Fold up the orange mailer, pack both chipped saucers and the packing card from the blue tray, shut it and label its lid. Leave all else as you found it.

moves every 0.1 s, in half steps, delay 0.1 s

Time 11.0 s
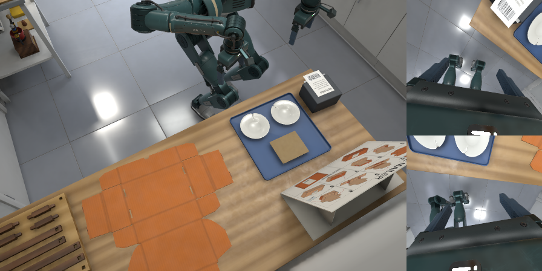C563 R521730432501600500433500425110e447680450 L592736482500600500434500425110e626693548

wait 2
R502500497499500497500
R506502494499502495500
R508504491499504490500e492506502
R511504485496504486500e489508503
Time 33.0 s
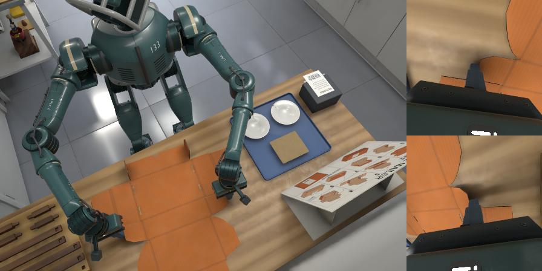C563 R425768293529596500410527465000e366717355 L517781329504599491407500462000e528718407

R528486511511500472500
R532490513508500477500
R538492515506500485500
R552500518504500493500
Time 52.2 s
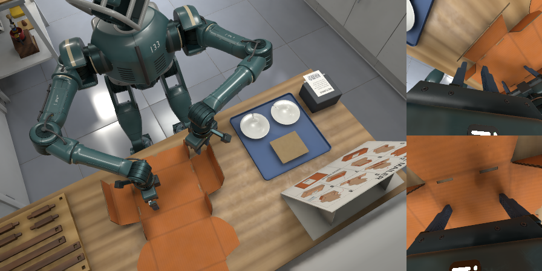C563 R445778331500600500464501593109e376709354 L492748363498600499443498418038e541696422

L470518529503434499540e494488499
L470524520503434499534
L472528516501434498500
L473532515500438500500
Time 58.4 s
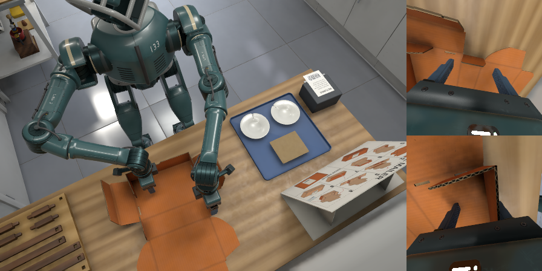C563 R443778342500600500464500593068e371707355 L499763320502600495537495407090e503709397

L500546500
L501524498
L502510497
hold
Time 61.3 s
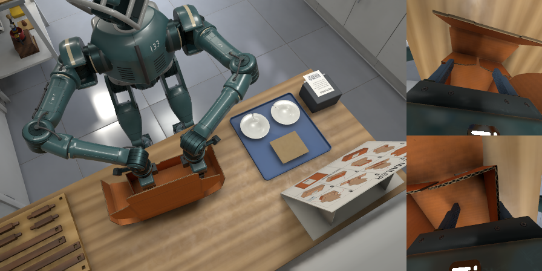C563 R443778342500600500464500593068e371707355 L487763349500600499537499407090e529700410

hold
hold
R499532502510500503482 L501526498503502499480
R499530502 L502528497
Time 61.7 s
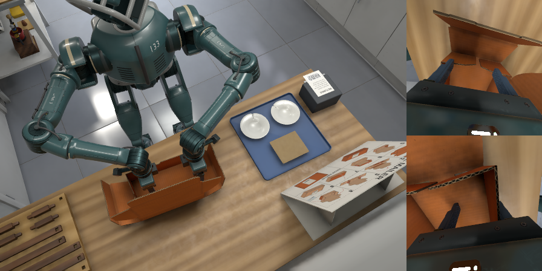C563 R443778342500600500464500593068e371707355 L487763349500600499537499407090e529700410

R495516509 L499530495
R491498516 L499528490
R486462517 L498528487
R480422519505498503500 L496528491
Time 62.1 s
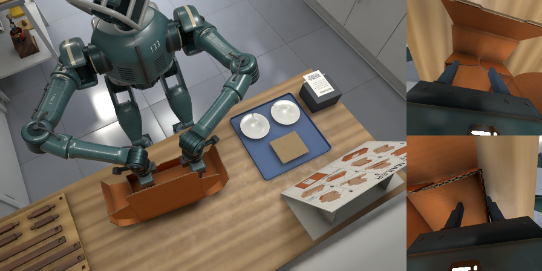C563 R441777345499600502464497593050e370707355 L486763349500600501536501407068e529701410

R478408515503496502500
R477414508502490501500 L497528494
R475428495501472498500e474466513
R474442481501456498500
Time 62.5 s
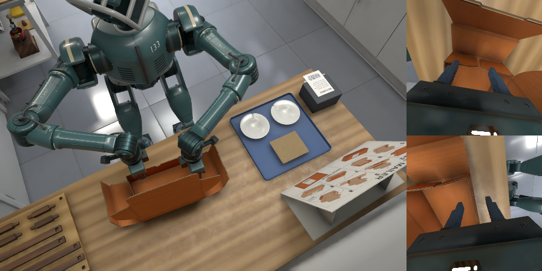C563 R437757347499600503457497590050e364699357 L486763348500600500536500407069e528700409

R474450474498446499500
R472454473498442499500 L498528496
R471454470498440499500
R468458468499440497500
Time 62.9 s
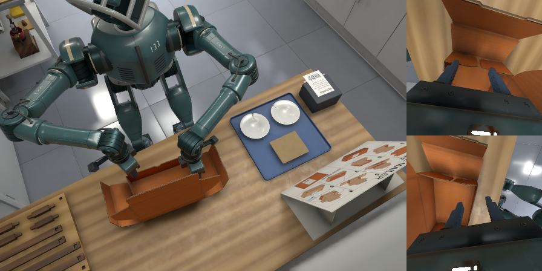C563 R430745343500600501424499566050e358695359 L486763348501600500536500407069e528700409

R452478454501438494500
R436502438503438490500
R429512430504438489500
R431514431502438488500e457522515
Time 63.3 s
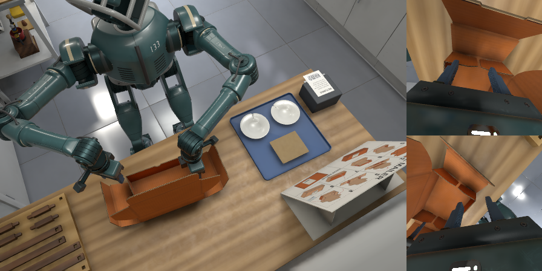C563 R418741332505600502403505524050e350698362 L486763348501600500536500407069e528700409

R433514432498438487500
R437514432496438486500
R448528443499446486500
R459544454500458484500
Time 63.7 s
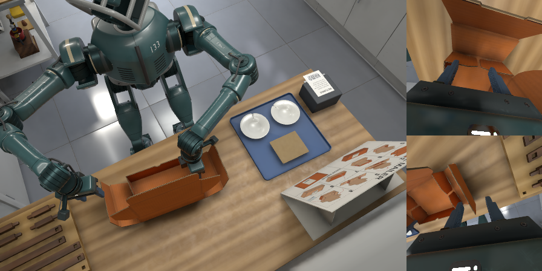C563 R404744317515599505404515478050e342703364 L486763348501600500536500407069e528700409

R482556476502478485500
R499566493502492488500
R509570500503498490500
R514566503505500491500
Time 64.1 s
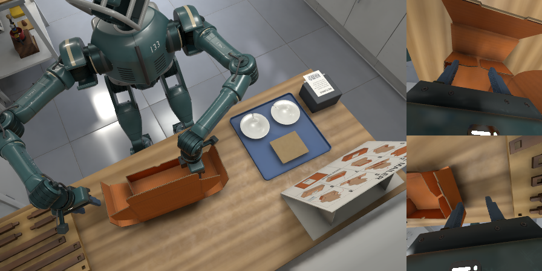C563 R400757313524597509410526464050e339710365 L486763348500600500536500407069e528700409

R540540514506502490500
R570512523504502489500e513500494
R581494528504500484500
R578488528508500482500
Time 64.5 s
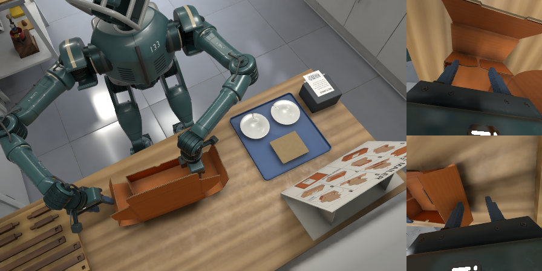C563 R411763317532594512412534466050e340713364 L486763348500600500536500407069e528700409

R576494527
R576504527501500498500
R565512523494500506500
R551516515489500512500
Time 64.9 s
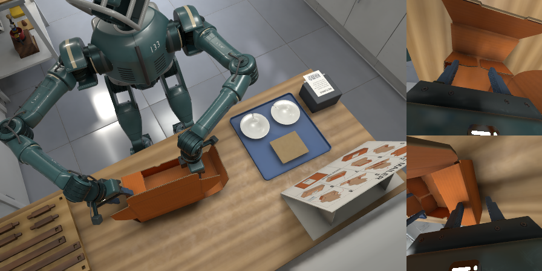C563 R428761324538591514415541467051e346714361 L486763348500600500536500407069e528700409

R532518504480504514500
R518522496473506515500
R508520491470506513500
R504522489466506511500
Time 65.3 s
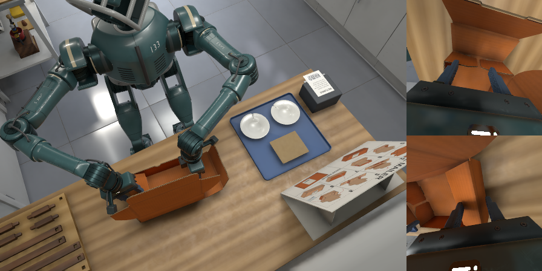C563 R434764325529596497410526464051e351712359 L486763348500600500536500407069e528700409

R503524486465506510500e502484501
R502524485466504508500e505490499
R502526485466504508500
R502526485467504506500
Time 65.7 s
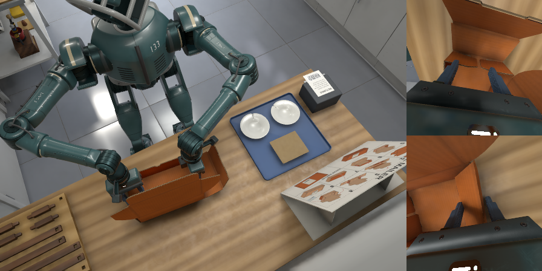C563 R435768323522593471408510463051e351709359 L486763348500600500536500407069e528700409

R501518489480502503500
hold
R500504496499500502500
hold
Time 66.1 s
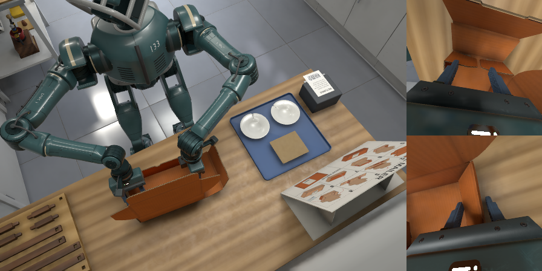C563 R435771322520589459407504464051e352710359 L486763348500600500536500407069e528700409

hold
R495506493497500501460 L500528496500500500509
R493508489495500501460
R492510486492500502462
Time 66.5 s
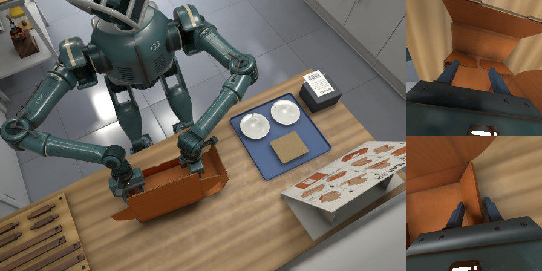C563 R435771321519588457407503463041e352710359 L485763348500600500536500407074e528700409

R492512486492500502500
R501502498502500501500 L501504498500500500500
R507500504 L501502498
L499504497
